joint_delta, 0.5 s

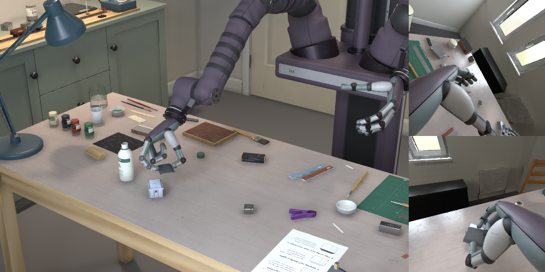R joints -14 75 -26 62 13 -2 45, 858 -152 62, 35 47 -81, 80 -60 -1, 21, tips 16 16 122, 15 66 123, 7 36 69, -9 35 61, -22 34 55. L joints 11 19 -24 129 126 45 -63, 578 255 263, 67 -72 -19, -61 -68 41, 114, tips 15 24 137, 21 -109 141, 4 -109 141, -13 -110 136, -28 -111 118. Torso joints 538. Camera 2006 874 889, -72 -55 -43, -61 79 -2

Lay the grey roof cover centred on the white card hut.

R486581398399548548584485t500503500i501495498m500500499r500500499l500500499 L500500500500499501501500
